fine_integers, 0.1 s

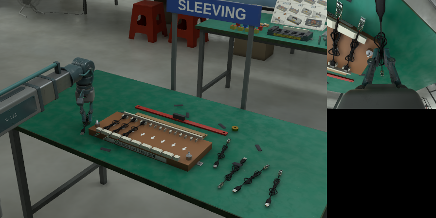R 530 326 78, 0 0 -100, -92 40 0, 13. Base. Camera 186 -1218 903, 37 81 -45, 91 -41 1
53009,32632,7785,-17194,26266,13,1261,0,0,0

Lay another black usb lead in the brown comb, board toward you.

57125,29051,8496,-24250,19942,26,0,-2,2,0
